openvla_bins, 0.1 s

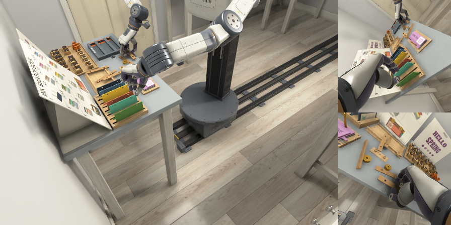R -216 -319 1231, 7 69 72, -83 44 -34, 4, tips 18 33 107, 18 60 108, 6 44 66, -10 42 59, -22 40 53. L -125 -83 820, -26 72 64, 53 66 -53, 13, tips 15 -33 124, 23 -61 125, 7 -61 125, -10 -40 66, -21 -39 60. Base. Camera 1467, -6 -69 -72

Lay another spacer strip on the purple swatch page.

127 118 117 128 128 128 0 128 128 128 128 128 128 128 128 128 128 128 128 128 128 128 128 128 128 128 128 128 36 128 128 128 128 128 128 128 128 128 128 128 128 128 128 128 128 128 128
